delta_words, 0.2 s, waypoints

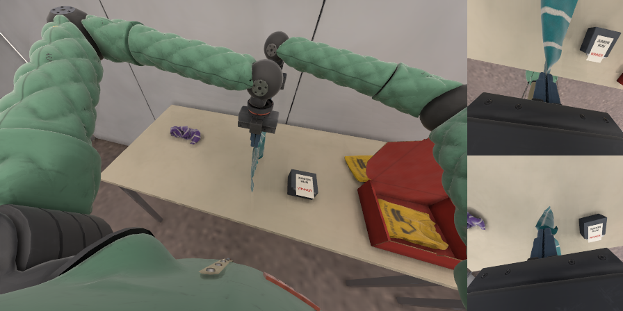R 151 373 640, 1 100 -1, 96 -1 -29, 1. L 71 373 378, 0 100 0, 96 0 -29, 2. Base. Head 17 49. Camera 715, 0 76 65, 100 0 0

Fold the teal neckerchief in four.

R right 0 tipaway 0 open 1 L right 0 tipaway 0 open 1 B500501500 E499500
